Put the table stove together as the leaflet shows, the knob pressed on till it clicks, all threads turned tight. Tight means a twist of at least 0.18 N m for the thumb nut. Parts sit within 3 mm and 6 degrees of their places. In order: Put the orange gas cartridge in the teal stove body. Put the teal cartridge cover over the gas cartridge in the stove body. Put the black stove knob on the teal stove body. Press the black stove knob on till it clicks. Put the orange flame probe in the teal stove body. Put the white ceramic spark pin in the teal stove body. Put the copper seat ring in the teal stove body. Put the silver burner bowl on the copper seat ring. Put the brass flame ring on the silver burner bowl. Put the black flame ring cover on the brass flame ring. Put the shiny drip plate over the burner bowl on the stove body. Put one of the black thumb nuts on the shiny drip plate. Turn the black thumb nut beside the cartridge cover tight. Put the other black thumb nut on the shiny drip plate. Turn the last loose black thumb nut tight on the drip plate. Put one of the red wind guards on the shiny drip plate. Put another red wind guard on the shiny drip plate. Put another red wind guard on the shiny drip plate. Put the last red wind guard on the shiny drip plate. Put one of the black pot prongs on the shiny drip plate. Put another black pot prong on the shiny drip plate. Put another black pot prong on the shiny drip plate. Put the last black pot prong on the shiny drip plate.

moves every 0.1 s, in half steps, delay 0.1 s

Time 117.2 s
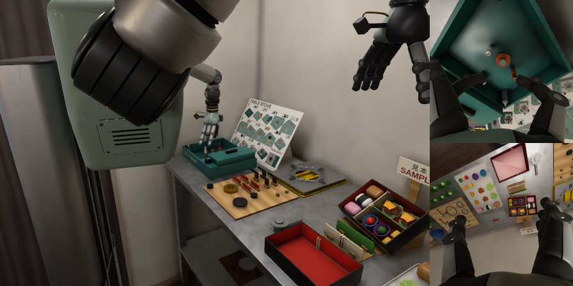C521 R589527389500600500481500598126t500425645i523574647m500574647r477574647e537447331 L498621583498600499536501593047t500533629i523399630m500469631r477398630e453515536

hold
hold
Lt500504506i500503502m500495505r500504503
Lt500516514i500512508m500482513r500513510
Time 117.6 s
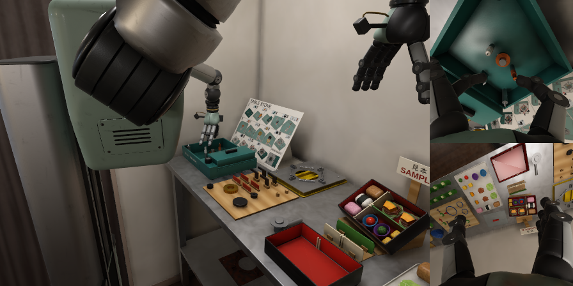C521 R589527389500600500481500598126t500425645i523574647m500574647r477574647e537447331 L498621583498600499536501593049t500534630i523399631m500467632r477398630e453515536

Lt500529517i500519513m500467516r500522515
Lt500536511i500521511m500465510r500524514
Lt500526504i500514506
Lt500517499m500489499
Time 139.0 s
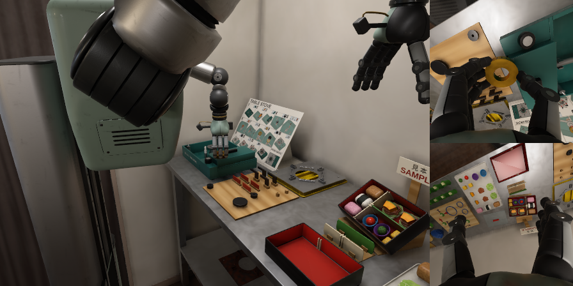C521 R589527389500600500481500598126t500425645i523574647m500574647r477574647e537447331 L505614528500600498499502600051t500535644i523476647m500466646r477475646e440512535

L480488624e493502497
L481496622502496499500e510504501
L480504625
L481510622502498499500
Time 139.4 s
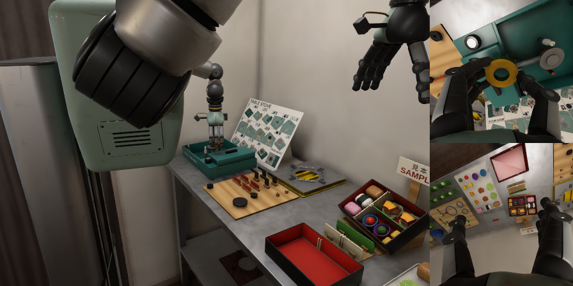C521 R589527390501600500481500598126t500425645i523574647m500574647r477574647e537447331 L501613560501600498497502600051t500535644i523476647m500466646r477475646e439512535

L480516617503496501500
L485520598
L487526572
L492530539e540508503
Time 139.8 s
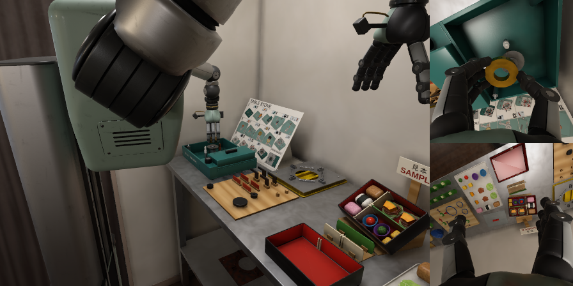C521 R589527390500600500481500598126t500425645i523574647m500574647r477574647e537448331 L499617580500600498495502600051t500535644i523476647m500466646r477475646e446514536

L495530515
L499514503
hold
hold
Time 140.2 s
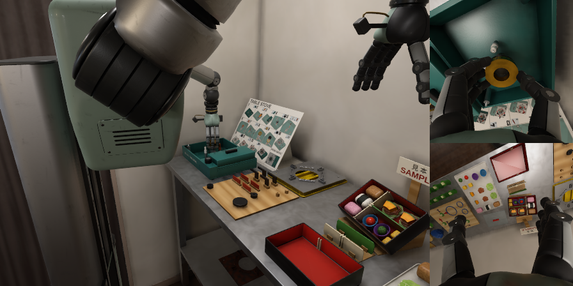C521 R589527389500600500481500598126t500425645i523574647m500574647r477574647e537447331 L498623584500600499495501600051t500535644i523476647m500466646r477475646e452516536

hold
L499498498
L499502498
L501506497499498503500
L501506497
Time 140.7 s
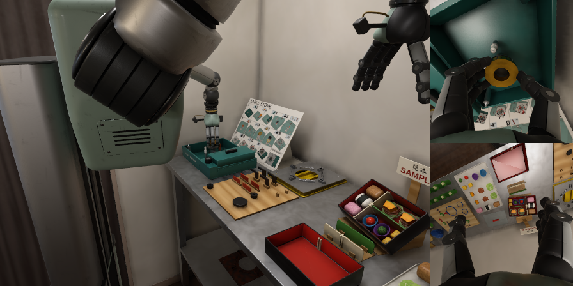C521 R589527390500600500481500598126t500425645i523574647m500574647r477574647e537447331 L498624584500600499495501600051t500535644i523476647m500466646r477475646e454516536

L499506498498500501500
L496508498
L498506497
hold
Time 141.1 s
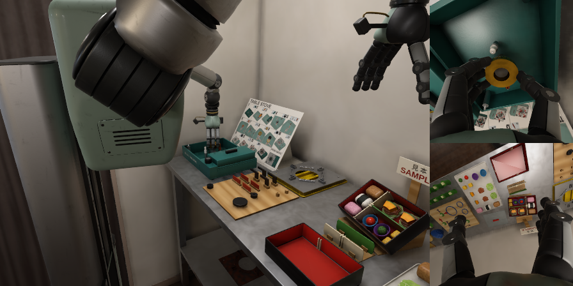C521 R589527390500600500481500598126t500425645i523574647m500574647r477574647e537447331 L498626584499600498494502600051t500535644i523476647m500466646r477475646e456517536

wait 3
Lt500488498i500508498m500507499r500506499
L498496497t500499500i500501500m500501500r500501500
Lt500501500i500499500m500499500r500499500
hold
Lt500500499i500499500m500499500r500499500
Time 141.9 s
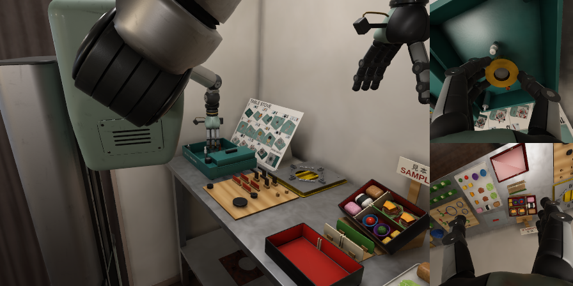C521 R589527389500600500481500598126t500425645i523574647m500574647r477574647e537447331 L498626584499600498494502600054t500537645i523474647m500465646r477474646e456517536

Li500499500m500499500r500499500
Lt500504500i500495500m500496500r500495500
L498492497t500509500i500487499m500492500r500486500
L498476497t500510500i500483499m500491500r500483499
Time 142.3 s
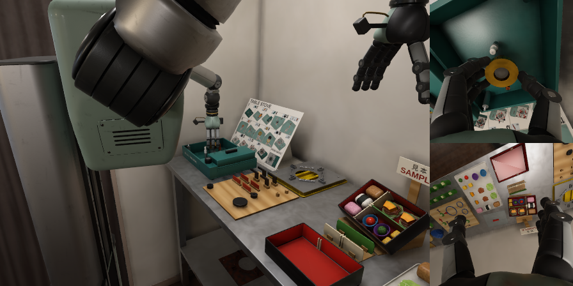C521 R589527390500600500481500598126t500425645i523574647m500574647r477574647e537447331 L498626584499600498494502600058t500539644i523471647m500463646r477471646e455517536

L498460494t500506500i500488499m500494500r500488500
L503450479t500502500i500494500m500498500r500495500
L506450461t500499500m500501500
L512462433
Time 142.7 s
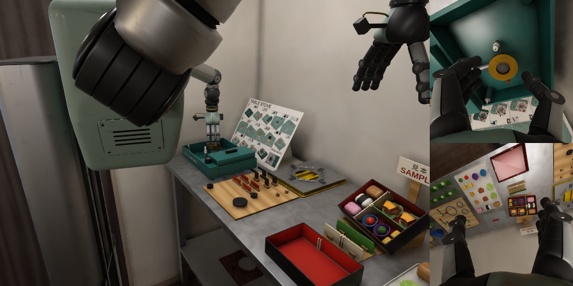C521 R589527390500600500481501598126t500425645i523574647m500574647r477574647e537447331 L499618581499600498494502600072t500546644i523458646m500456646r477457646e449514536

L519474407
L524482389
L526486378500500500500
L527492376
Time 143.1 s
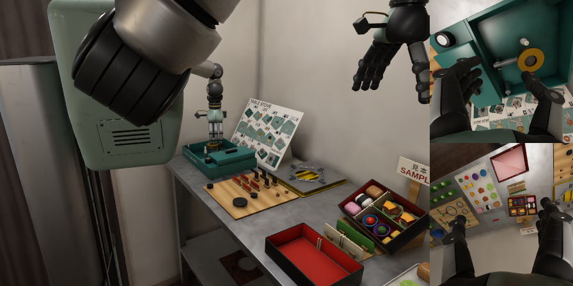C521 R589527389500600500481500598126t500425645i523574647m500574647r477574647e537447331 L503613561499600499494501600070t500545644i523457646m500457646r477458646e441512535

L524494375
L522498383499500498500
L522502391
L522510391500500500500
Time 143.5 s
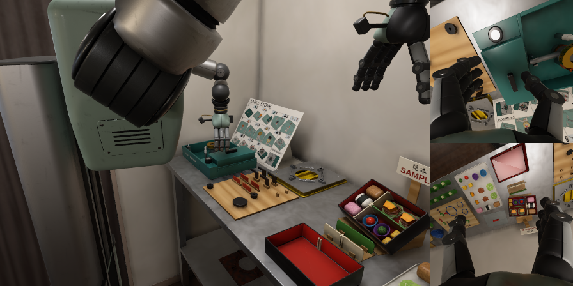C521 R589527389500600500481500598126t500425645i523574647m500574647r477574647e537447331 L508612538499600499494501600070t500545644i523457646m500457646r477458646e440512535

L523520388
L525530384
L526536381e579516504
L524538382502500499500
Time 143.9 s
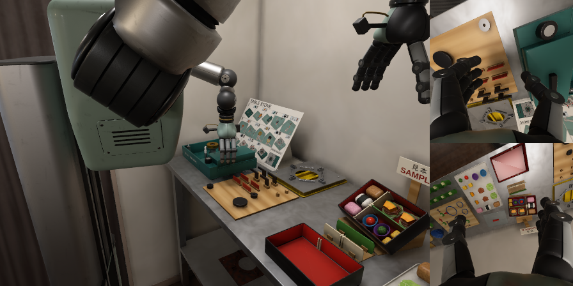C521 R589527390500600500481501598126t500425645i523574647m500574647r477574647e537447331 L514618511499600499494501600070t500545644i523457646m500457646r477458646e455515536

L525536384
L521540382
L524540389
L519540404
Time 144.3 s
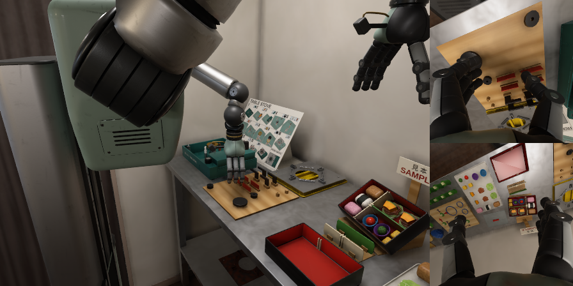C521 R589527389500600500481500598126t500425645i523574647m500574647r477574647e537447331 L519627486499600500494500600070t500545644i523457646m500457646r477458646e477523532

L513540425501502497500
L507536455
L501532480e526516485
L498518494
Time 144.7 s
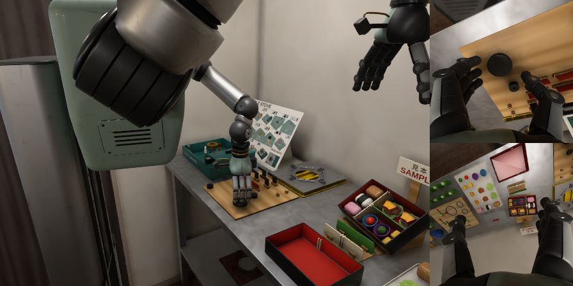C521 R589527389500600500481500598126t500425645i523574647m500574647r477574647e537447331 L522635472500600500495500600070t500545644i523457646m500457646r477458646e488529527

L499504498
hold
hold
L499510498t500497500i500502500m500502500r500502500
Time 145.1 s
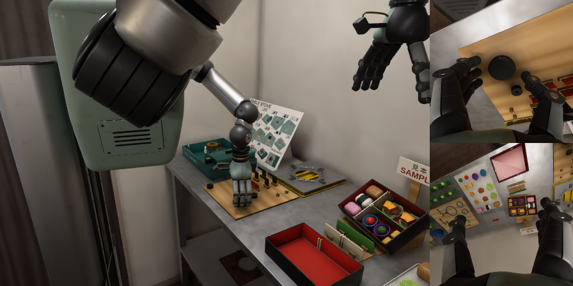C521 R589527390500600500481501598126t500425645i523574647m500574647r477574647e537447331 L522637472500600500495500600070t500545644i523457646m500457646r477458646e488529527

L500520500498498501500t500496500
L498522501t500491500i500505500m500505500r500505500
L499516498t500498500i500501500m500501500r500501500
L498508497
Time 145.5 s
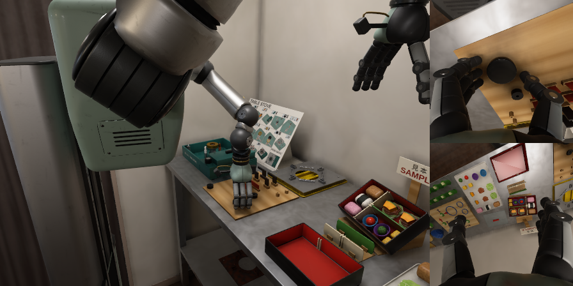C521 R589527389500600500481500598126t500425645i523574647m500574647r477574647e537447331 L522641472500600499494501600062t500540644i523460646m500460646r477460646e488531527

hold
hold
hold
Lt500496500i500504500m500504500r500504500
Lt500495500i500505500m500505500r500505500
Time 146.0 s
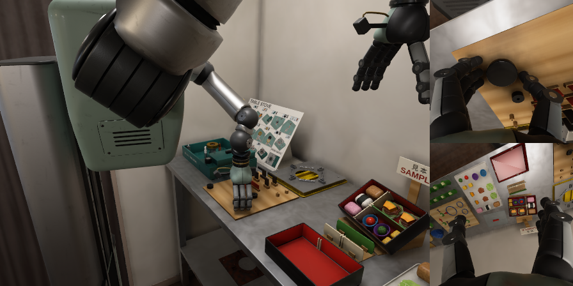C521 R589527389500600500481500598126t500425645i523574647m500574647r477574647e537447331 L522642472500600499494501600063t500541644i523460646m500460646r477460646e488531527

Li500505500
Lt500495500i500505500m500505500r500505500
Lt500495500i500505500m500505500r500505500
Li500505500m500505500r500505500
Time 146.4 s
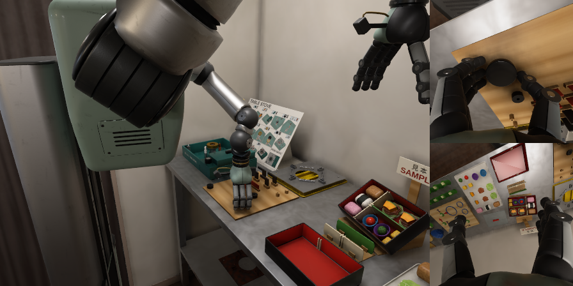C521 R589527390500600500481500598126t500425645i523574647m500574647r477574647e537447331 L522642472500600499494501600053t500536644i523466647m500465646r477466646e488531527

Lt500501500i500505500m500499500r500505500
Li500505500r500505500
Li500505500r500505500
Li500505500r500505500
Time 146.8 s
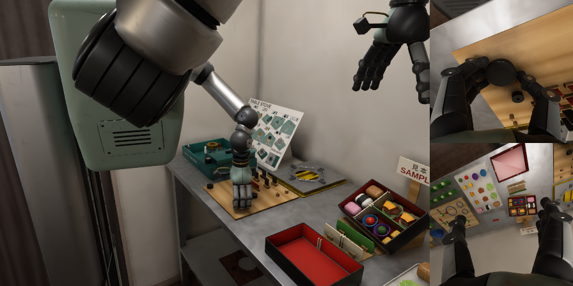C521 R589527389500600500481500598126t500425645i523574647m500574647r477574647e537447331 L522642472500600499494501600055t500537645i523472647m500464647r477472646e488531527

Li500505500r500505500
Li500505500r500505500
Li500499500r500505500
Lt500492499i500503499m500504500r500503499
Lt500483497i500507498m500508499r500505498
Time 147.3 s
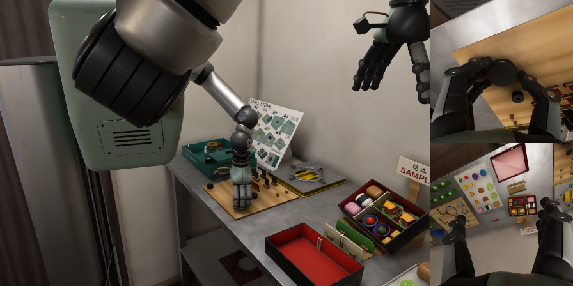C521 R589527389500600500481500598126t500425645i523574647m500574647r477574647e537447331 L522642472500600499494501600056t500538645i523474647m500464646r477476647e488531527

Lt500476494i500511497m500512498r500509497
Lt500479495i500511497r500510497
Lt500478495i500513497m500512498r500513497
Lt500479495
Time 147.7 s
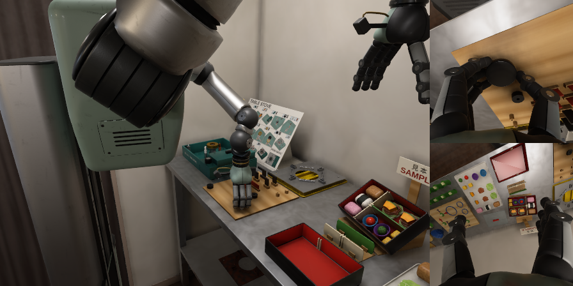C521 R589527389500600500481500598126t500425645i523574647m500574647r477574647e537447331 L522642472500600499494501600050t500534644i523476647m500466646r477476647e488531527

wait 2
L498476504
L494452513
L489446538
L482452564
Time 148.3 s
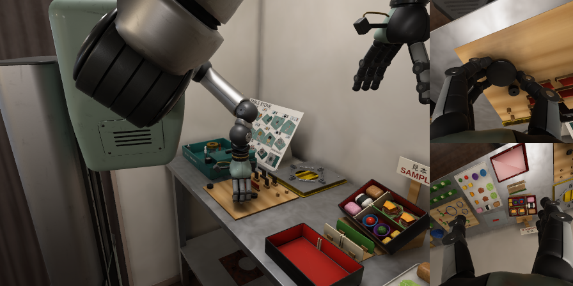C521 R589527389500600500481500598126t500425645i523574647m500574647r477574647e537447331 L521634476500600499494501600050t500534644i523476647m500466646r477476647e483527530

L478452588
L474450604
L474450614
L474450614498500501500
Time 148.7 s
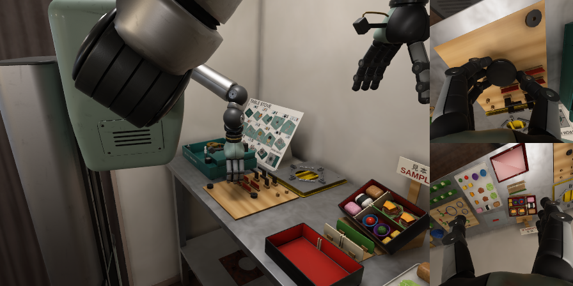C521 R589527390500600500481500598126t500425645i523574647m500574647r477574647e537447331 L517625495500600499494501600050t500534644i523476647m500466646r477476647e468520535

L473452613
L474454614
L473462617
L470470619
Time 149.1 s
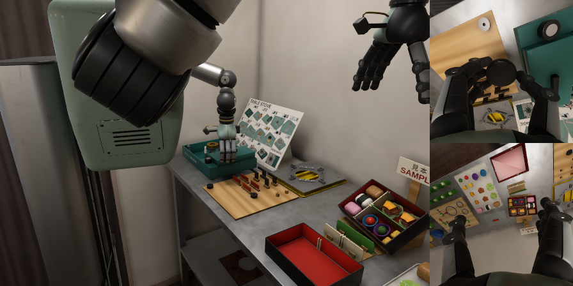C521 R589527389500600500481500598126t500425645i523574647m500574647r477574647e537447331 L511615524500600498494502600050t500534644i523476647m500466646r477476647e445513536

L469480622
L471486621
L470494624501500502500
L473502620
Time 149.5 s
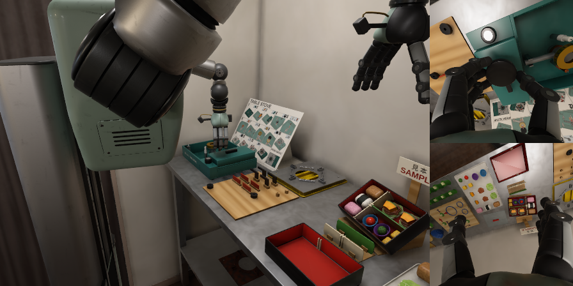C521 R589527390500600500481500598126t500425645i523574647m500574647r477574647e537447331 L505612551499600498494502600050t500534644i523476647m500466646r477476647e440512535

L473510620
L473514617
L475516602
L480518580
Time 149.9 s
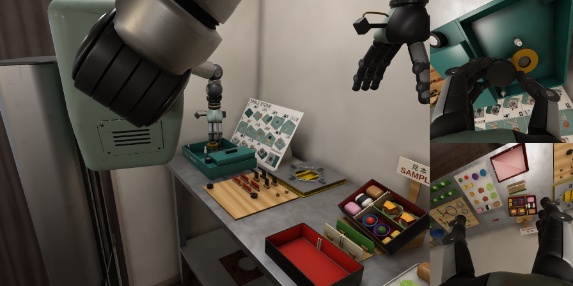C521 R589527390500600500481500598126t500425645i523574647m500574647r477574647e537447331 L500616577499600498494502600050t500534644i523476647m500466646r477476647e447514536

L486524549e543510503
L492526522
L499512506
L496504498
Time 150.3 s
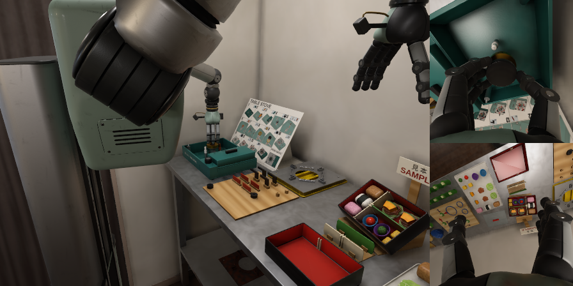C521 R589527390500600500481500598126t500425645i523574647m500574647r477574647e537447331 L498621584499600498494502600050t500534644i523476647m500466646r477476647e453516536

hold
hold
L498498497
L498502497502500499500
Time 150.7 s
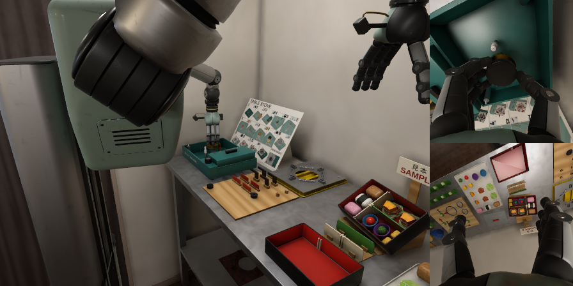C521 R589527389500600500481500598126t500425645i523574647m500574647r477574647e537447331 L498621584499600498494501600050t500534644i523476647m500466646r477476647e453516536

L497506495
L497506495
L500508496
L501508497
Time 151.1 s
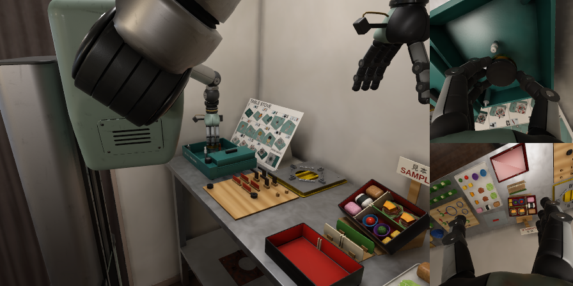C521 R589527390500600500481500598126t500425645i523574647m500574647r477574647e537447331 L498623584500600499494501600050t500534644i523476647m500466646r477476647e453516536

L499506498
hold
L498498497
hold
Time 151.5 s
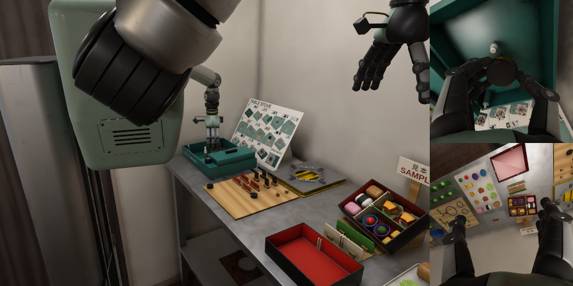C521 R589527389500600500481500598126t500425645i523574647m500574647r477574647e537447331 L498625584499600499494501600050t500534644i523476647m500466646r477476647e454516536

hold
Lt500488498i500507498m500506499r500507498
L499496498t500499500i500501500m500501500r500501500
Lt500501500i500499500m500499500r500499500
hold
L498496497t500500499i500499500m500499500r500499500
Lt500501500i500499500m500499500r500499500
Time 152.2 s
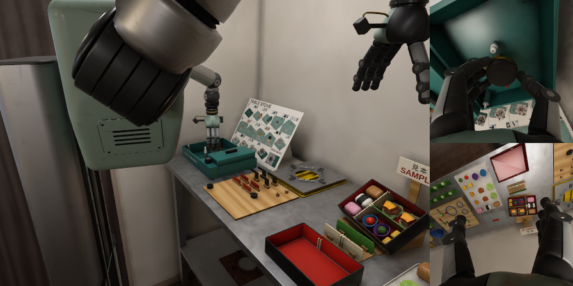C521 R589527390500600500481500598126t500425645i523574647m500574647r477574647e537447331 L498624584500600499494501600054t500537644i523474647m500465647r477475647e454516536

Lt500504500i500495500m500495500r500495500
L498492497t500508500i500487499m500492500r500487499
L498476497t500508500i500485499r500484499
L501460494t500505500i500490500m500496500r500489500
L509452485499506498500t500501500m500499500
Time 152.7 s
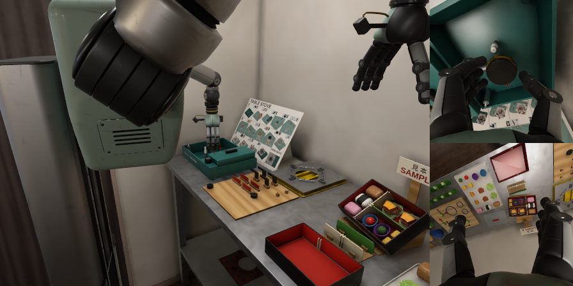C521 R589527390500600500481500598126t500425645i523574647m500574647r477574647e537447331 L498621584500600499494501600068t500543645i523462646m500458647r477462646e452515536

L525452472499512498500t500499500m500501500
L547468451502520499500t500498500m500502500
L569482434502528499500
L582488421502534499500
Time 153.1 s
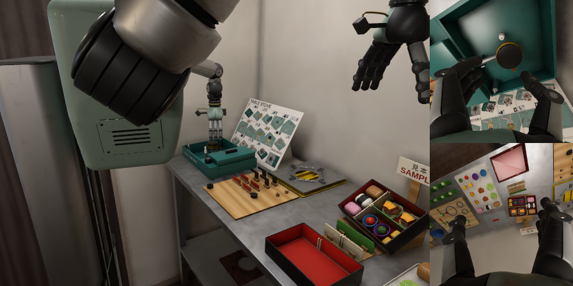C521 R588527389501600500481500598126t500425645i523574647m500574647r477574647e537447331 L506613576501600500506500600067t500543645i523459647m500458647r477459647e451513536

L592490414502538499500
L593494412502538499500
L593496412502538499500
L581502419500536500500e568500494
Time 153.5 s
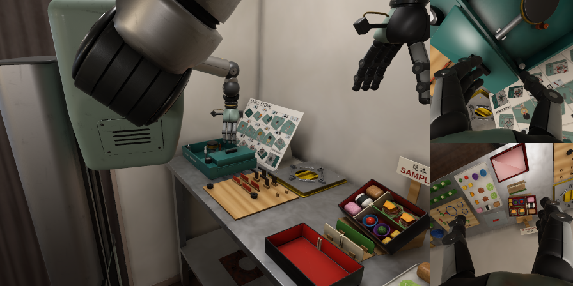C521 R589528389500600500481500598126t500425645i523574647m500574647r477574647e537447331 L524612561502600501530499595066t500543645i523459647m500459647r477459647e458514536

L579508423499534498500
L582512424501534497500
L586520416503536498500
L591522413503538498500
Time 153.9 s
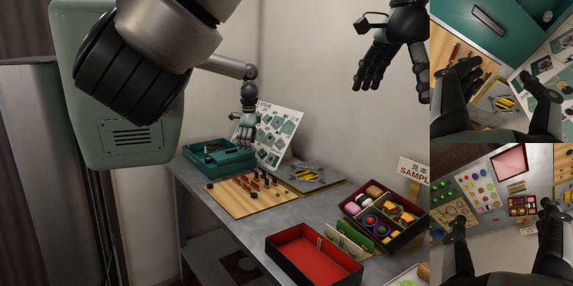C521 R589527390501600500481501598126t500425645i523574647m500574647r477574647e537447331 L544615541503600501557498582065t500543645i523459647m500459647r477459647e476516533

L591524413502538499500
L590524414502538499500
L590522414503538498500
L582520424503534498500e592510448
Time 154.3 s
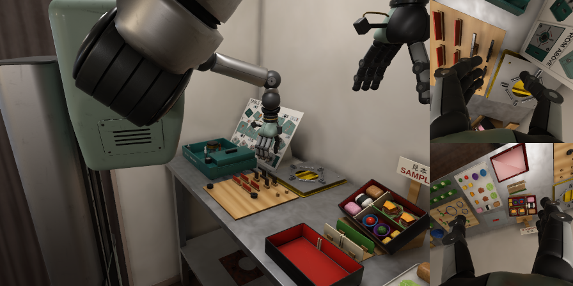C521 R589527389500600500481501598126t500425645i523574647m500574647r477574647e537447331 L564620523504600502578496562065t500543645i523459647m500459647r477459647e496520525

L569522434502528499500
L550534451502520499500
L525550472502512499500
L510548489502506499500
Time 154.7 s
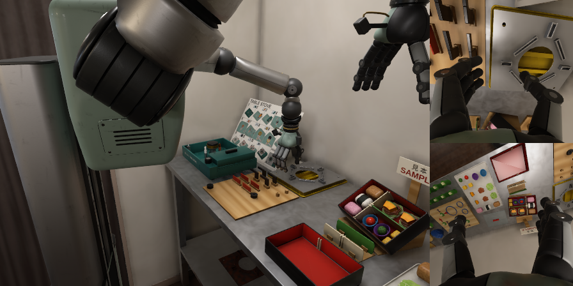C521 R589527389500600500481500598126t500425645i523574647m500574647r477574647e537447331 L577626511504600502588495547065t500543645i523459647m500459647r477459647e508522517

L500538496
L496520498
hold
hold
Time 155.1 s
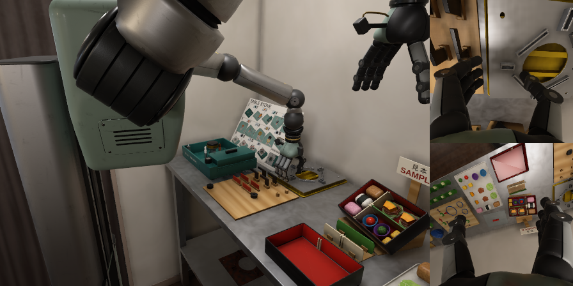C521 R589527390500600500481501598126t500425645i523574647m500574647r477574647e537447331 L579635509504600502589495545065t500543645i523459647m500459647r477459647e510526514

hold
hold
L498508504t500498500i500502500m500502500r500502500
L495518508498500501500t500499500i500501500m500501500r500501500
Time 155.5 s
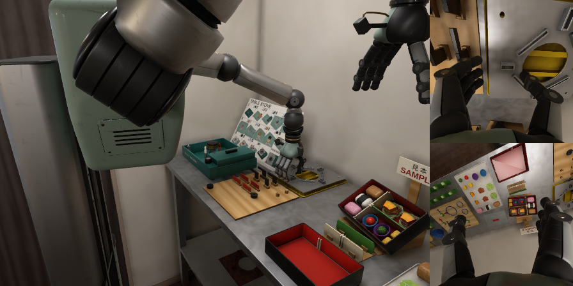C521 R589527389500600500481500598126t500425645i523574647m500574647r477574647e537447331 L579636510505600502589495545065t500542645i523459647m500459647r477459647e511527514

L494520506t500491500i500504500m500504500r500504500
L497516499t500499500i500501500m500501500r500501500
L498508497t500496500i500502500m500502500r500502500
Lt500501500
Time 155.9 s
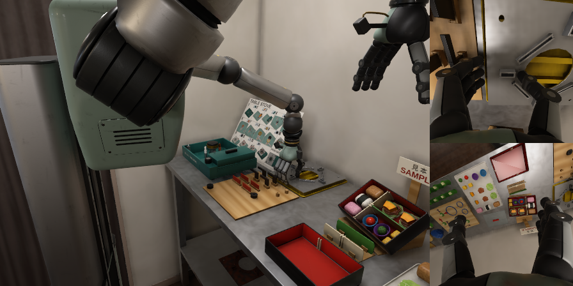C521 R589527390500600500481501598126t500425645i523574647m500574647r477574647e537447331 L578640511504600501589496545059t500539645i523462647m500462647r477462647e511529512

hold
Li500501500m500501500r500501500
L499498498t500498500i500502500m500502500r500502500
Lt500495500i500505500m500505500r500505500
Li500505500m500505500r500505500
Lt500495500i500505500m500505500r500505500
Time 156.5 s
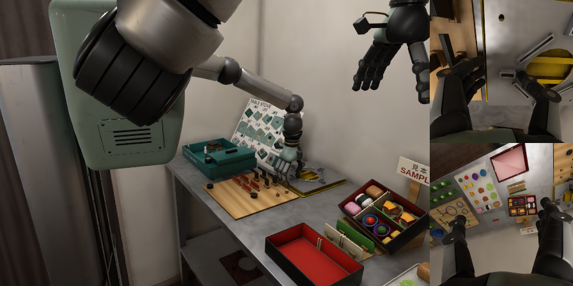C521 R589527390500600500481500598126t500425645i523574647m500574647r477574647e537447331 L578640511504600501589496545054t500537645i523465647m500465647r477465647e511529512

Lt500495500i500505500m500505500r500505500
Lt500495500i500506500m500505500r500505500
Lt500501500i500502500m500505500r500506500
Lt500494499i500503499m500502499r500503499
Li500502499
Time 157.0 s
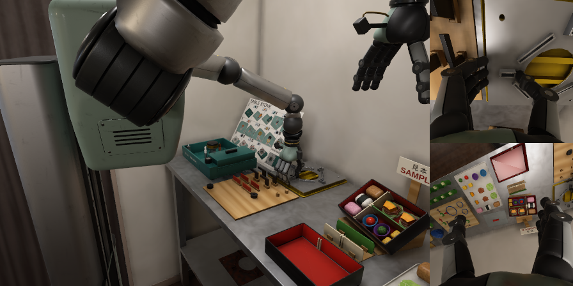C521 R589527389500600500481500598126t500425645i523574647m500574647r477574647e537447331 L578640511504600501589496545046t500534645i523470647m500470646r477470647e511529512

Lt500492498i500502499
Lt500493499i500503500m500502500r500503500
Lt500493499m500503500r500503500
Lt500492499i500504500r500504500
Lt500491498i500504499m500504499r500505499
Lt500490498i500505499m500505499r500505499
Lt500489497i500506499r500505499
hold
Lt500487497i500507499m500506499r500506499
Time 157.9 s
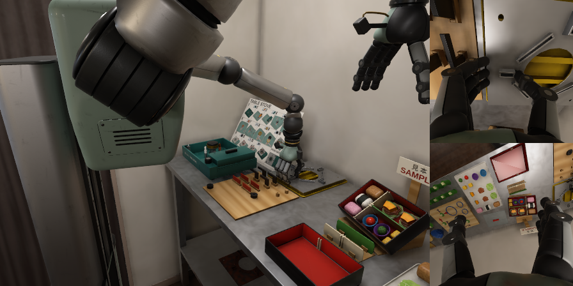C521 R589527389500600500481500598126t500425645i523574647m500574647r477574647e537447331 L578640511503600501589497545042t500532645i523471646m500471646r477471646e512529512

hold
Lt500486497m500507499r500507499
Lt500485496i500508498m500508499
hold
Lt500483495i500509498m500509498r500509498
hold
Lt500482495i500510498m500510498
Lt500481495r500510498
Lt500480494i500511498
hold
Lt500478493i500512497m500512497r500511497
hold
Lt500477492i500513497r500512497
L499496498
L498476497t500475492i500514497m500513497r500513497
L498446497501498497500
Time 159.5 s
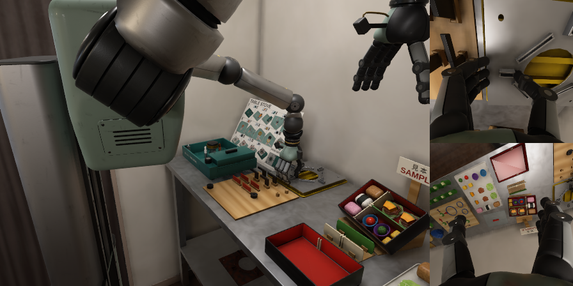C521 R589528390500600500481500598126t500425645i523574647m500574647r477574647e537447331 L578638511503600501589497545042t500531645i523471647m500471646r477471646e511528513

L499412498t500474491i500515496m500515496r500514496
L498390497
L500378496t500473490i500516495m500516496r500516496
L500372496e494428513
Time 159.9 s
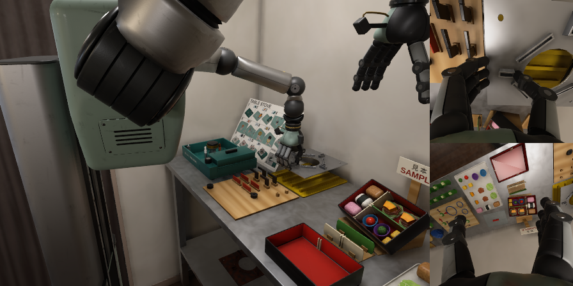C521 R589527390500600500481500598126t500425645i523574647m500574647r477574647e537447331 L578617511504600501589496546041t500530645i523471647m500471646r477471647e507518518

L500372496t500472489i500517495m500517495e496410505
L500370496t500471489i500518495r500517495e498398497
L499370498e496398491
L496376498t500470488i500519495m500518495r500518495e494410487
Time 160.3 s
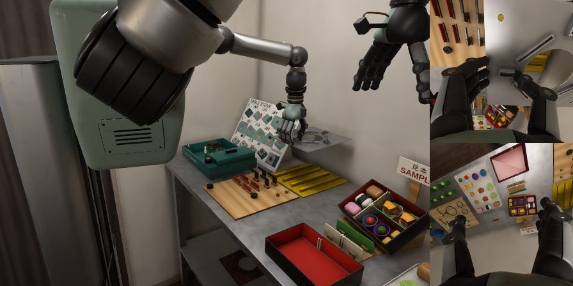C521 R589528390500600500481500598126t500425645i523574647m500574647r477574647e537447331 L578594511503600501589496545041t500530644i523471647m500471646r477471647e506502519

L492396498e494436490
L484420501t500468487i500520494m500519495r500519495e485450495
L462450510e468462509
L440474517500502500500t500467486m500520494r500520494
